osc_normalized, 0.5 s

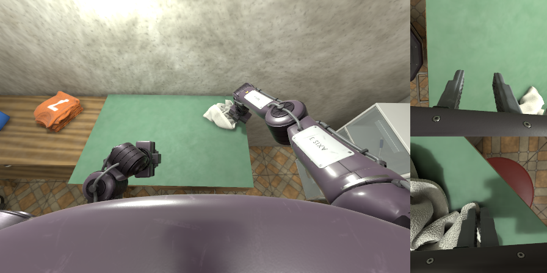R 646 -188 21, 16 -3 -99, -65 -76 -9, 4. L 337 191 212, 38 1 -93, 93 2 38, 38. Base. Head 0 60. Camera 122 0 759, 50 0 -87, 0 -100 0

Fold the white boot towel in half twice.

[-0.029, 0.020, 0.115, 0.017, -0.020, -0.026, 1.00, 0.000, 0.000, 0.000, 0.000, 0.000, 0.000, 0.32, 0.000, 0.000, 0.000, 0.000, 0.000]
